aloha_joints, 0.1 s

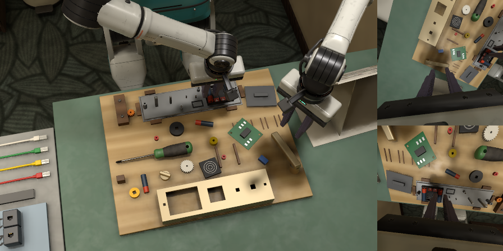R joints 111 -7 -120 85 -51 64 75, 358 75 860, -19 0 -98, -2 -100 0, 19. L joints 108 36 -107 78 -74 87 -17, 544 231 949, 0 0 -100, -83 -56 0, 34. Torso joints 321. Base. Camera 957 -140 1904, -43 12 -89, 21 98 3
[1.878, 0.626, -1.868, 1.362, -1.300, 1.516, -0.288, 0.27, 1.939, -0.120, -2.091, 1.482, -0.895, 1.125, 1.310, 0.15, 0.321, 0.000, 0.000, 0.000]

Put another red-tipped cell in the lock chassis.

[1.878, 0.626, -1.868, 1.361, -1.300, 1.516, -0.288, 0.27, 1.983, -0.088, -2.109, 1.503, -0.904, 1.096, 1.388, 0.46, 0.321, 0.000, 0.000, 0.000]
